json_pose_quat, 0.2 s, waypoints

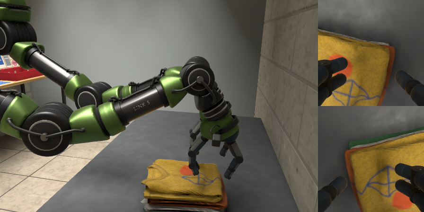R 770 -55 939, -9 4 -100, -99 8 9, 61, tips 0 -40 146, 12 39 147, -12 39 147. L 771 67 940, -9 -4 -100, 99 9 -9, 61, tips 0 40 146, 12 -38 147, -12 -39 147. Base. Camera 705 -676 1268, -11 96 -26, 99 12 1
{"right": {"position": [0.770, -0.055, 0.939], "rotation": [0.017, 0.676, -0.736, -0.045], "gripper": 0.061, "thumb": [0.000, -0.040, 0.146], "index": [0.012, 0.039, 0.147], "middle": [-0.012, 0.039, 0.147]}, "left": {"position": [0.771, 0.067, 0.940], "rotation": [0.019, -0.673, -0.738, 0.044], "gripper": 0.061, "thumb": [0.000, 0.040, 0.146], "index": [0.012, -0.038, 0.147], "middle": [-0.012, -0.039, 0.147]}, "base": [0.000, 0.000, 0.000]}

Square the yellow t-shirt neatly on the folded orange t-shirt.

{"right": {"position": [0.781, -0.056, 0.928], "rotation": [0.022, 0.676, -0.736, -0.047], "gripper": 0.052, "thumb": [0.000, -0.035, 0.146], "index": [0.012, 0.034, 0.147], "middle": [-0.012, 0.034, 0.147]}, "left": {"position": [0.783, 0.067, 0.930], "rotation": [0.016, -0.673, -0.739, 0.039], "gripper": 0.052, "thumb": [0.000, 0.035, 0.146], "index": [0.012, -0.033, 0.147], "middle": [-0.012, -0.035, 0.147]}, "base": [0.000, 0.000, 0.001]}
